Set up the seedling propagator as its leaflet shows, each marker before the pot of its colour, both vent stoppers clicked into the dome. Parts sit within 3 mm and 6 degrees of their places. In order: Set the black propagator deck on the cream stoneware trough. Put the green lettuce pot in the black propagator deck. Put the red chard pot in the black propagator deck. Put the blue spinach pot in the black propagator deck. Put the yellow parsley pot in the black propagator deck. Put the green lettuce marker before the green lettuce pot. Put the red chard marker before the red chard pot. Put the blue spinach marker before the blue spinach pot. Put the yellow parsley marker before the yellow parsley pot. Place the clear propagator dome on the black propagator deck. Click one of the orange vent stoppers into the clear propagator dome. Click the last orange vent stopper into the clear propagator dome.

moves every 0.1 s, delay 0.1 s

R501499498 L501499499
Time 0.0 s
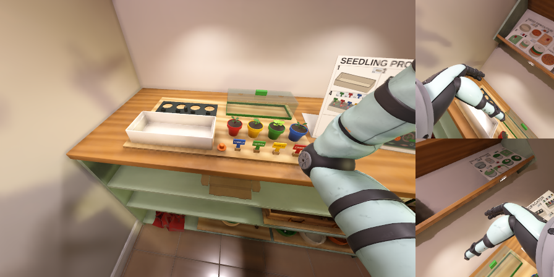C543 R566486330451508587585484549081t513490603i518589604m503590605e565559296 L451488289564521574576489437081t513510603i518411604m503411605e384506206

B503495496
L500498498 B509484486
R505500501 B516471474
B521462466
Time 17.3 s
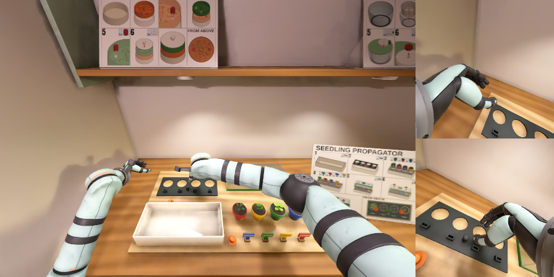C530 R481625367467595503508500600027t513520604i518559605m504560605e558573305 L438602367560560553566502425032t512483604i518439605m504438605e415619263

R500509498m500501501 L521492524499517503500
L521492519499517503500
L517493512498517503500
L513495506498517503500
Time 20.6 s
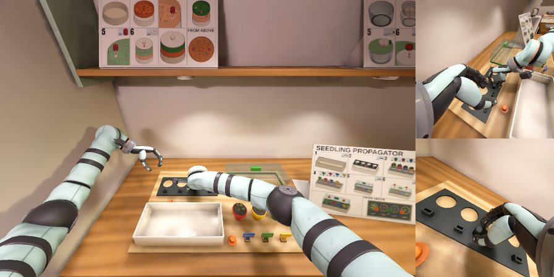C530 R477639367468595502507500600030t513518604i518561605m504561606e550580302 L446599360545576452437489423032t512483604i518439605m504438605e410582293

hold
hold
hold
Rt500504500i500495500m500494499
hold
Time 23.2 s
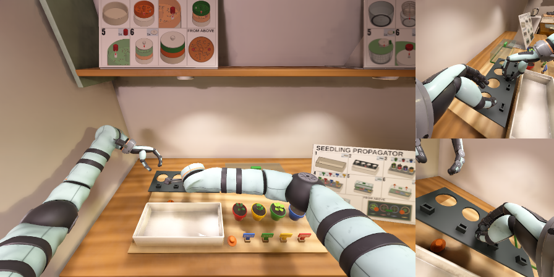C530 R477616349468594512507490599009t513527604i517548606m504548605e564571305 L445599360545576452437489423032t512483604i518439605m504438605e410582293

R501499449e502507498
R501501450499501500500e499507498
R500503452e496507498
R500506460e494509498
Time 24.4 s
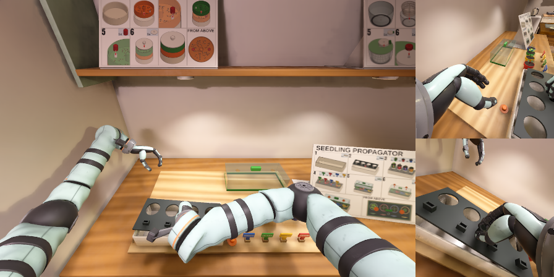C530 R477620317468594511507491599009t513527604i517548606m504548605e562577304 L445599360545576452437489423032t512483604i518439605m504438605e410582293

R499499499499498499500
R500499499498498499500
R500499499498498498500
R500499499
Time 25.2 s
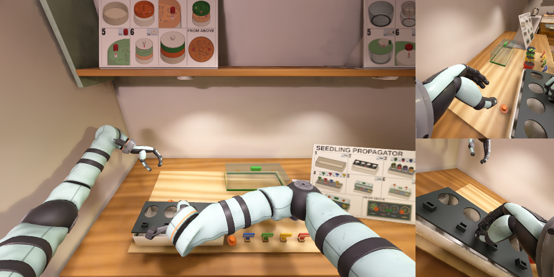C530 R476621317471596506503495600009t513527604i517548606m504548605e562576304 L445599360545576452437489423032t512483604i518439605m504438605e410582293

hold
R502498499501499500500
hold
R502502498
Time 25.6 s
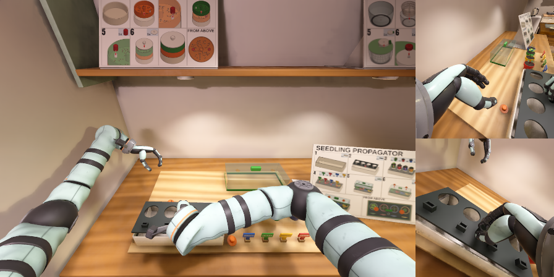C530 R477621317471596506503494600009t513527604i517548606m504548605e562576304 L445599360545576452437489423032t512483604i518439605m504438605e410582293

R501506498t500512497
R501504499
R502501499
R505499499
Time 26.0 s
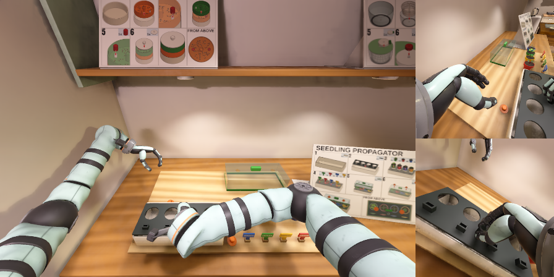C530 R477623317471596506502494600009t513526604i517548606m504548605e562578304 L445599360545576452437489423032t512483604i518439605m504438605e410582293

R506498499
R504500499500500499500
R502502500500500497500
R501501503t500513496
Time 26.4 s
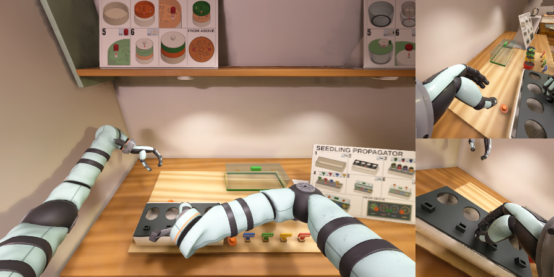C530 R478624317472596506502494600009t513526604i517548606m504547605e563578304 L446599360545576453437490423032t512483604i518439605m504438605e411582293

R501500505501500499500
R501501502503500500500
R501502499505500500500
R501505498
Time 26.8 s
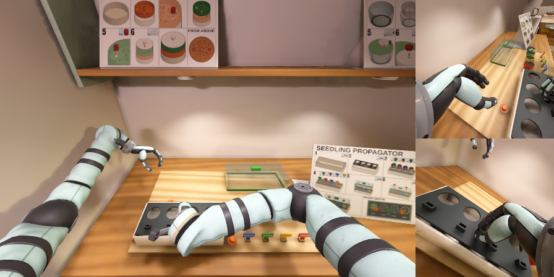C530 R477625318474596509502492600009t513526604i517547605m504547605e562579304 L446599360545576453437489423032t512483604i518439605m504438605e411582293

R501507497502500500500
R501504498
hold
hold
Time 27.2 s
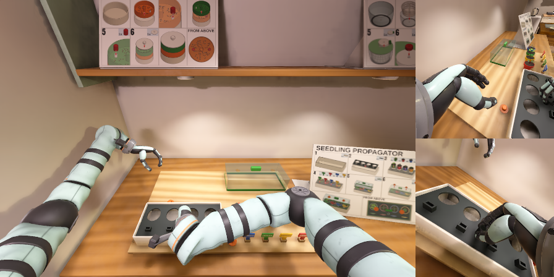C530 R477628317474596511502489599009t513526604i517547605m504547605e561581303 L445599360545576452437489423032t512483604i518439605m504438605e410582293

hold
hold
hold
Rt500514495i500491497m500497498e502510496
Re504523491
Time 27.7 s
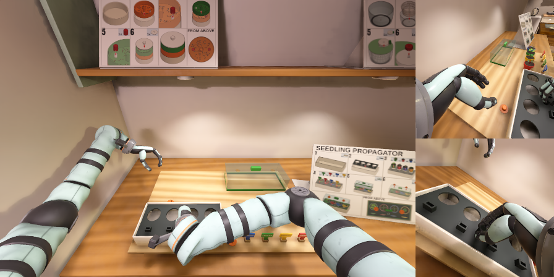C530 R477628317474596511502489599009t513526604i517548605m504547605e562582302 L445599360545576452437489423032t512483604i518439605m504438605e411582293

Re503529488
Re502521490
hold
hold
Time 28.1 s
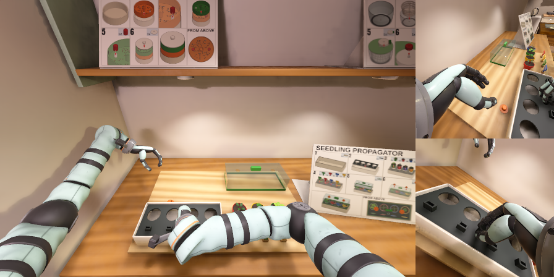C530 R477628318474596511502489599008t513527604i518548606m503548605e562591299 L445599360545576453437489423032t512483604i518439605m504438605e410582293

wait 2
Rt499509498i500493498m500497499
Rt500503499i500498499m500499499
Rt500499500i500501500m500501500
Rt500499500i499502500m500502500
Rt500499500i500502500m500502500
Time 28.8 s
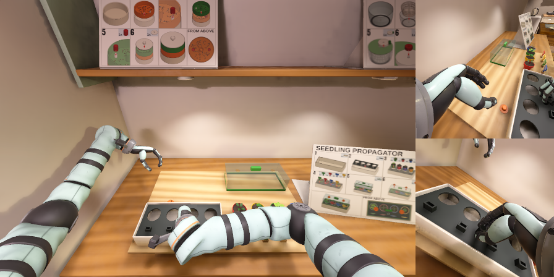C530 R477628318474596511502489599012t513525604i518550606m503549605e562591298 L445599360545576452437489423032t512483604i518439605m504438605e411582293

Rt500498500i500503500m500503500
Rt500494500i500508500m500508500
R501499499t500491500i500511499m500510500
Rt500494500i500508499
Rt500498500
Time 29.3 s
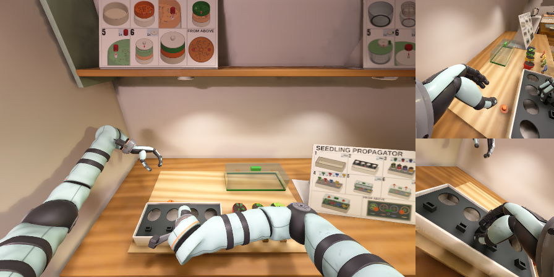C530 R477628318474596511502489599027t513518604i518558605m503558605e562591299 L445599360545576452437489423032t512483604i518439605m504438605e410582293

hold
hold
R502496499
R503488498
R507481498
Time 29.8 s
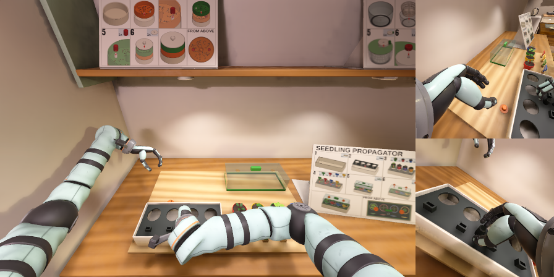C530 R477626317474596511502489599030t513518604i518561605m503560605e563590299 L445599360545576452437489423032t512483604i518439605m504438605e410582293

R519477501499499502500
R532478503499498504500
R542486506499498505500e550490496
R548495508498498506500e559490489
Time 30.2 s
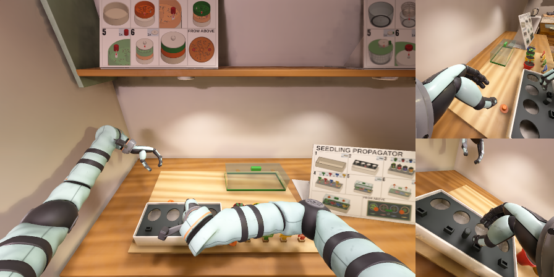C530 R490618319468594509500490600030t513518604i518561605m503560605e578587299 L446599360545576452437489423032t512483604i518439605m504438605e411582293

R551498508498497506500e562491482
R550498508498497506500e561489476
R549498508498497507500e557486470
R549498508498497507500
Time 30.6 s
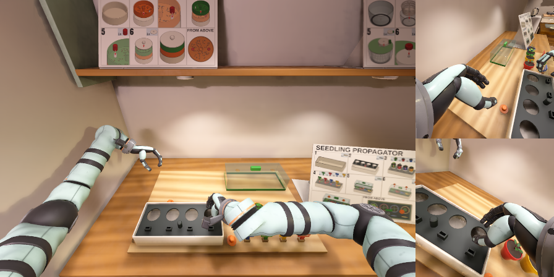C530 R509617323460591505497493600030t513518604i518561605m503560605e605581288 L445599360545576452437489423032t512483604i518439605m504438605e410582293

R550498508498497506500
R550498509498497506500
R549499509498497507500
R549499508497497507500
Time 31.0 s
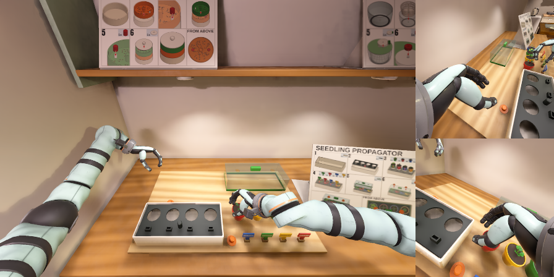C530 R531617327451587500492495600030t513518604i518561605m503560605e624572272 L445599360545576453437489423032t512483604i518439605m504438605e410582293

R548498508497497507500
R547498508498497507500
R543498507498497506500
R540498507499498505500
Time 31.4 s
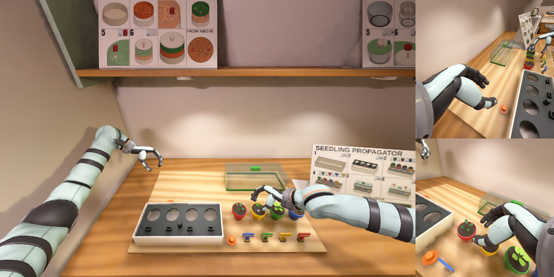C530 R552617331443582494488498599030t513518604i518561605m503560605e631558261 L445599360545576453437489423032t512483604i518439605m504438605e410582293

R541498508499498505500
R542498508499497506500
R542500507499497506500
R542504507499497507500
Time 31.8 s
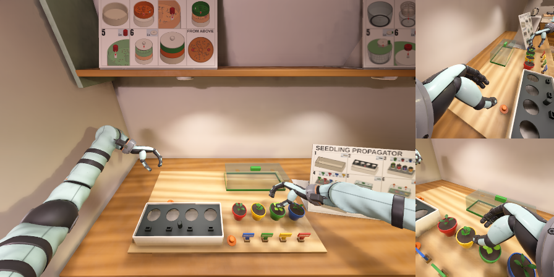C530 R571616335436576491485499599030t513518604i518561605m503560605e634559254 L445599360545576452437489423032t512483604i518439605m504438605e410582293

R536508506499497506500e500530494
R524510503499498504500e498529498
R513508501499499502500e497521501
R504503500
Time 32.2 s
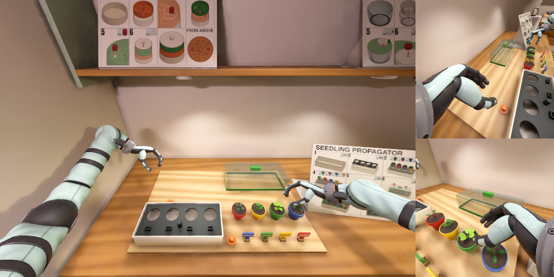C530 R585620338431571487481500598030t513518604i518561605m503560605e633570252 L445599360545576453437489423032t512483604i518439605m504438605e410582293

R499500499500500500500 L499499498
R499498498
hold
Ri500501500
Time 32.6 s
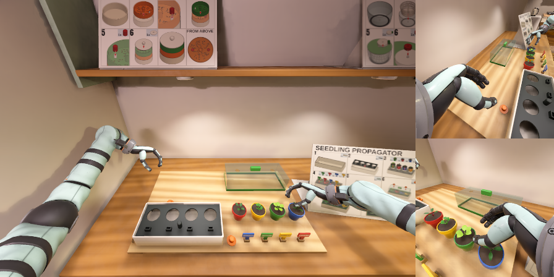C530 R585621338431571487481500598030t513518604i518561605m503560605e634570252 L445599360545576453437489423032t512483604i518439605m504438605e410582293

Rt500494501i499507502m500493496
Rt499484502i497517502m501482484
Rt500477500i496523500m502477467
Rt500478498i496520497m502484467
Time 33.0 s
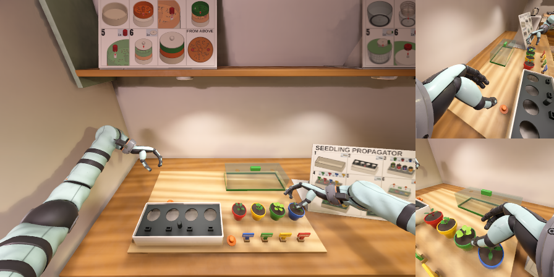C530 R585621338431571487481500598044t512504606i516577607m504542588e634570252 L445599360545576452437489423032t512483604i518439605m504438605e410582293

Ri497512497m501494475
Rm500498490
Rt500497499m500500495
Rm500500497
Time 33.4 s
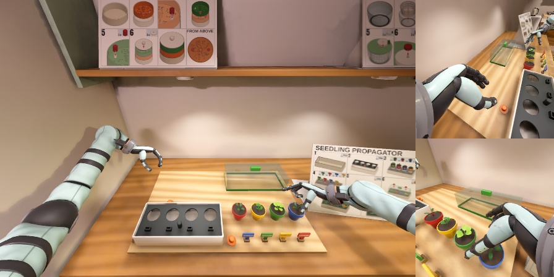C530 R585621338431571487481500598059t513490603i513588604m505536565e634570252 L445599360545576452437489423032t512483604i518439605m504438605e410582293

R497500498500501499500t500508501i500495501
R494504497500504497500
R489507496500507495500i500496501
R485511494501510493500i500497501
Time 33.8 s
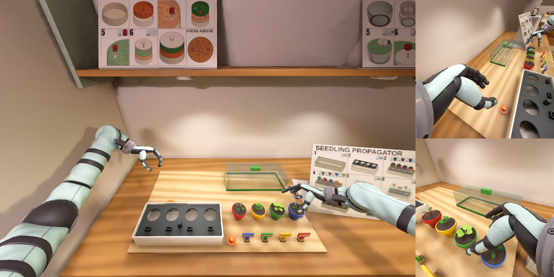C530 R583623337433574491487501599050t513498604i513584605m505536562e634568251 L445599360545576452437489423032t512483604i518439605m504438605e410582293

R483513493501510493500t500506501i500492501m500500499
R483513494501507495500t500501500i500498500m500501500
R485514496t500506501i500495501m500500499
R487513498500501499500t500497499i500502499m500500501
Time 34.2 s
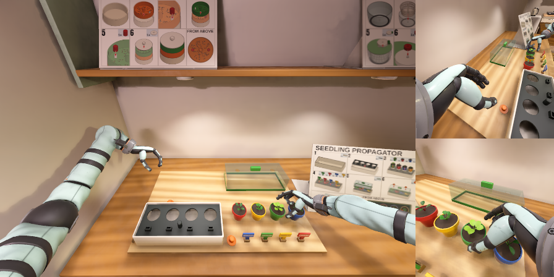C530 R576630336438578499498500600044t513501605i513579606m505537562e634563254 L445599360545576453437489423032t512483604i518439605m504438605e410582293

R490510498
R495504498
Rt500498500i500502500
hold
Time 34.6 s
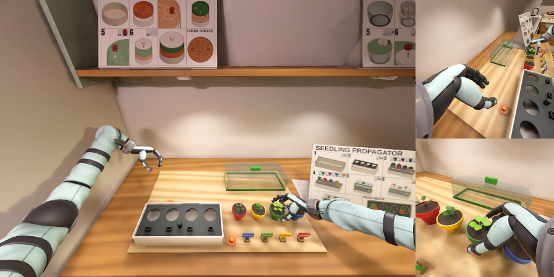C530 R573633335438579499498500600048t513498604i513581605m505536563e633564257 L445599360545576453437489423032t512483604i518439605m504438605e410582293

hold
hold
hold
R498499500
hold
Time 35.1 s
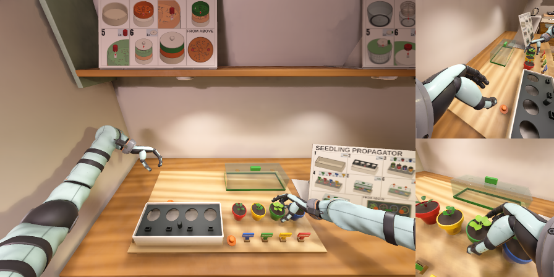C530 R573633335438579499498500600048t513498604i513581606m505536563e633564257 L445599360545576452437489423032t512483604i518439605m504438605e410582293

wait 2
Rt500505500i500496500
hold
Rt500505500i500496500
Rt500504500i500496500
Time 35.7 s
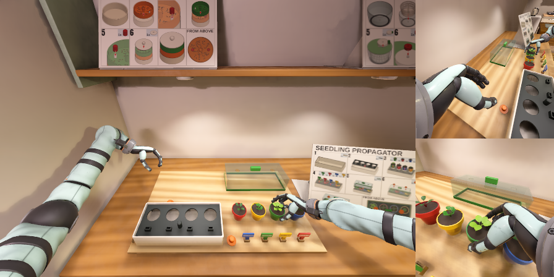C530 R573633335438579499498500600041t513503605i513576606m505536563e633564257 L445599360545576452437489423032t512483604i518439605m504438605e410582293

Rt500504500
Rt500504500i500496500
Rt500504500i500496500
Rt500499500i500501500
Rt500504500i500496500m500500499
Rt500510500i500491500m500500497
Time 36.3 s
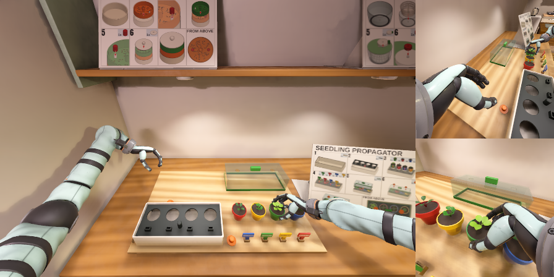C530 R573633335438579499498500600038t513505605i513574606m505537563e633564257 L445599360545576452437489423032t512483604i518439605m504438605e410582293

Rt501514499i501486499
Rm500500497
R499494499t500515499i501486499m500500497
R498485499
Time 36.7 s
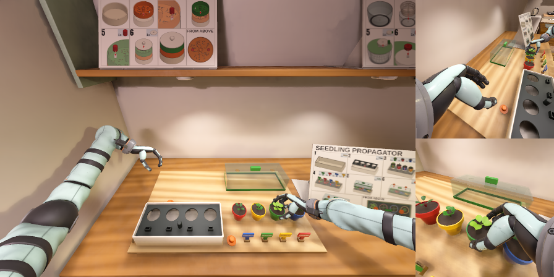C530 R573632335438579499498500600035t513507605i513572605m505537558e633563257 L445599360545576452437489423032t512483604i518439605m504438605e410582293

R496474498500501500500m500500497e501480500
R491463498500502500500e500474501
R483458497500503500500
R473460496500504500500t502515499m500500498
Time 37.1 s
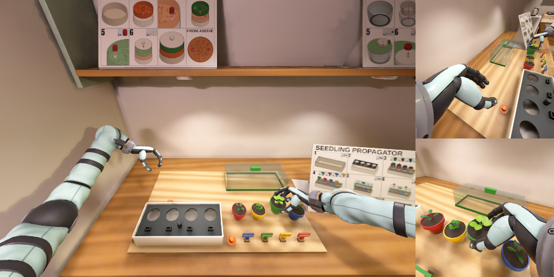C530 R569618335439579501501500600035t512507605i513572605m505537556e633553256 L445599360545576452437489423032t512483604i518439605m504438605e410582293

R464468497500505500500
R456482497500505500500
R451493497500504501500m500501498
R450497497500505501500
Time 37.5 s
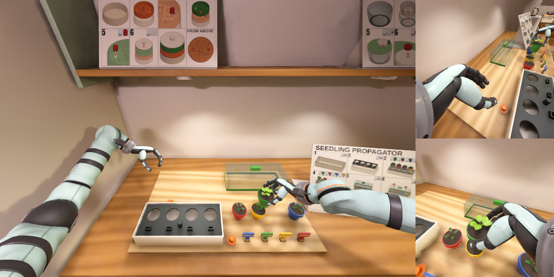C530 R551610334439579505508500600035t513507605i513572605m505537554e631558262 L445599360545576453437489423032t512483604i518439605m504438605e410582293

R449497496500505501500
R449497496500504501500
R449498496500504500500
R450499496501505500500
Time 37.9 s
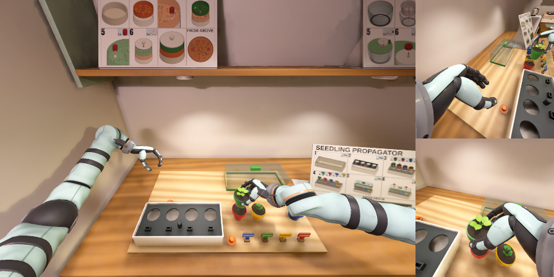C530 R528609333439579509515501599035t513507605i513572605m505538553e620572277 L445599360545576452437489423032t512483604i518439605m504438605e410582293

R450499496501505500500e459523536
R450498496500504500500e455518534
R450498496500504500500e451517530
R450498495500504500500e448515526
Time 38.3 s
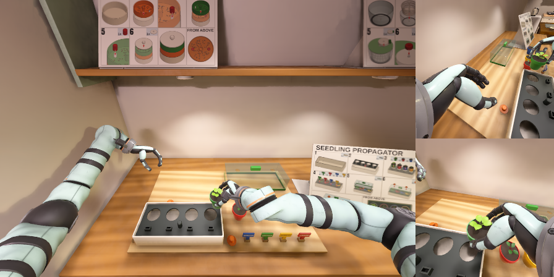C530 R506609332440579513522500598035t513507605i513572605m505538553e600582291 L445599360545576452437489423032t512483604i518439605m504438605e410582293

R450499495500504500500e446513522
R450499496500504500500t500514499e445510518
R451498496501504500500e444515510
R451498496501505500500e441526499
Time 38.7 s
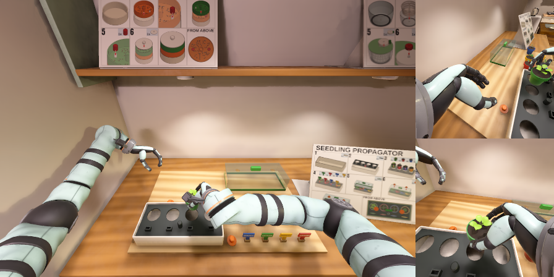C530 R480610330441579518529500596035t513507605i513572605m505538553e576588299 L445599360545576452437489423032t512483604i518439605m504438605e410582293

R451498496500505500500e440526492
R451499496500504501500
R454503496501504501500
R458510496501504500500e456498494
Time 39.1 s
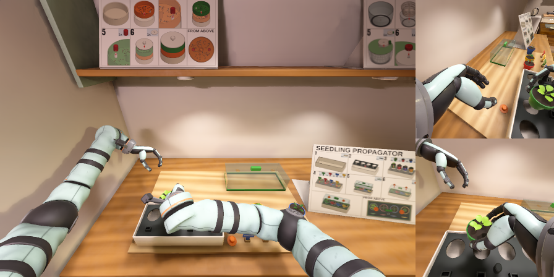C530 R461611329442579521535501594035t513507605i513572605m505538553e550594296 L445599360545576453437489423032t512483604i518439605m504438605e411582293

R466515497500504501500e465494495
R478515498500503501500e479490499
R490510499e489490502
R498504500e497495502
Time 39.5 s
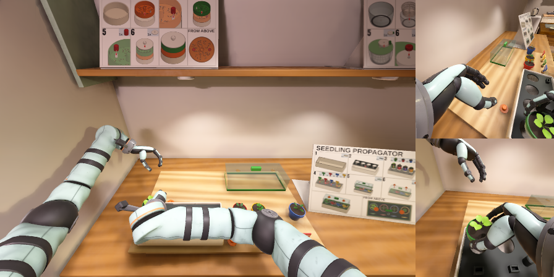C530 R450617328443579523539500592035t513507605i513572605m505538553e539591294 L446599360545576452437489423032t512483604i518439605m504438605e411582293

Re499498501
hold
hold
hold
hold
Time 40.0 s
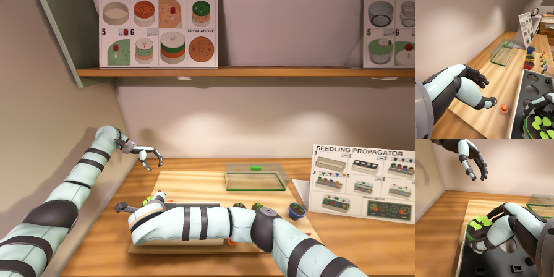C530 R449617328443579523539501592035t513507605i513572605m505538553e539591294 L446599360545576452437489423032t512483604i518439605m504438605e411582293

R503499498
hold
R502498499
hold
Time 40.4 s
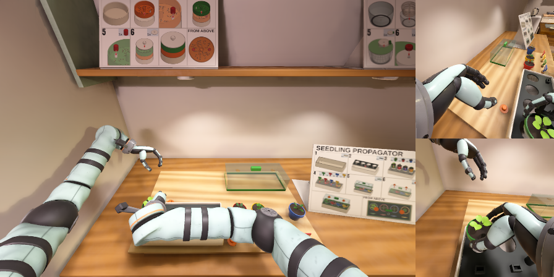C530 R450617328443579523539501592035t513507605i513572605m505538553e539591294 L446599360545576452437489423032t512483604i518439605m504438605e411582293

hold
R502507499
R502515498
R502517498
R502517499e500503499
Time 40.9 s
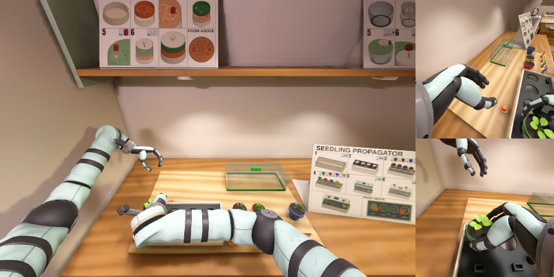C530 R450622328443579523539501592035t513507605i513572605m505538553e540593293 L446599360545576452437489423032t512483604i518439605m504438605e411582293

R501516499e499502499
R501514499e499503498
R501508499e499501498
Re499500500
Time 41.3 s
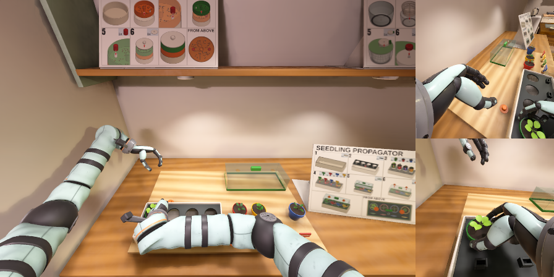C530 R450630328443579523539500592035t513507605i513572605m505538553e540594293 L446599360545576453437489423032t512483604i518439605m504438605e411582293

hold
hold
Rt499511499i500489499
Rt500504500i500497500
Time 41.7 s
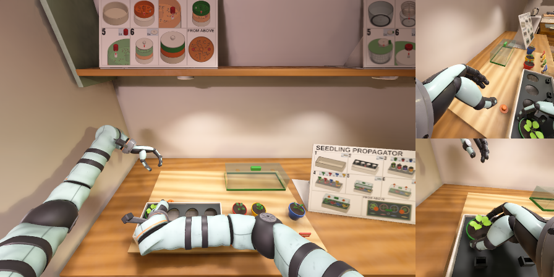C530 R450630328443579523539500592036t514506605i513572605m505538553e540594293 L446599360545576453437489423032t512483604i518439605m504438605e411582293

Rt500499500i500501500
Rt500499500i500501500
Rt500498500i500502500
Rt500498500i500503500
Rt500494500i500506500m500500501
Rt499492500i499508500m500499505
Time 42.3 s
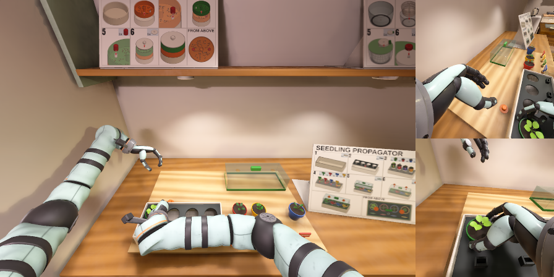C530 R450630328443579523539500592040t514504605i513575605m505538553e540594293 L446599360545576453437489423032t512483604i518439605m504438605e411582293

Rt498492500i499508500m500500505
Ri499506499m500500505
R502497499t499500500m500500505
R503490499t500502500
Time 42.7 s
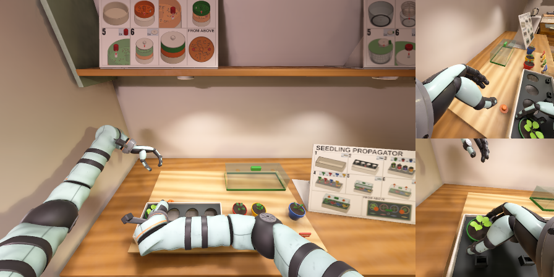C530 R450630328443579523538500592051t512495605i513580606m505537558e540594293 L446599360545576453437490423032t512483604i518439605m504438605e411582293

R506481499t500504501i500499501
R516475499500499500500t501509501i501490501m500500499
R527474500501496501500t501514501i501483501m500500497e529493511
R538482502501494502500t500498499i500503499m500500501e544493512
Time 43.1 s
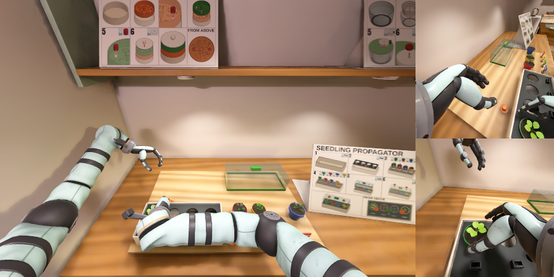C530 R455622328443579522537501593042t513502606i513576607m505537561e548593296 L446599360545576452437489423032t512483604i518439605m504438605e411582293

R547492503500492502500i500508499e554503505
R551497504500491501500e558508497
R551497505500492501500e559500495
R550497504500492502500t500499500e559491494
